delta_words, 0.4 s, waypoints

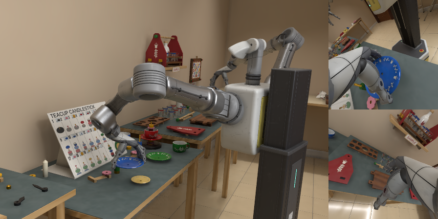R 364 238 2114, 0 100 0, -76 0 65, 104, tips 9 -10 133, 25 112 135, 7 113 135, -11 113 131. L -123 485 1311, 4 100 -1, -78 2 -62, 104, tips 8 17 128, 26 -120 130, 6 -124 127, -11 -121 127. Base. Camera 570, 1 19 98, 100 -5 0

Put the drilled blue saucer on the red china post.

R tipaway 0 L right 25 up 39 away 92 tipaway 1 ccw 10t498472504i497519505m501506501r501507502 B500500500
